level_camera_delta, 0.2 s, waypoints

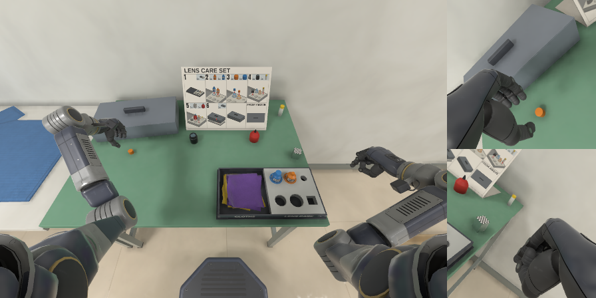R 468 523 338, -15 94 30, -19 -32 93, 0, tips 22 44 81, 17 48 125, 6 43 75, -10 40 66, -22 38 60. L -425 536 471, 0 100 0, 0 0 -100, 39, tips 15 -20 124, 21 -74 125, 4 -73 125, -12 -74 122, -28 -76 109. Base. Head 0 52. Camera 1498, 0 78 62, 100 0 0

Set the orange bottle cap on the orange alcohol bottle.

R500500500t500500500i500500500m500500501r500500501l500500501 L494524511500500500499t500500500i500501500m500500500r500500500l500500500 B500500500 E500499
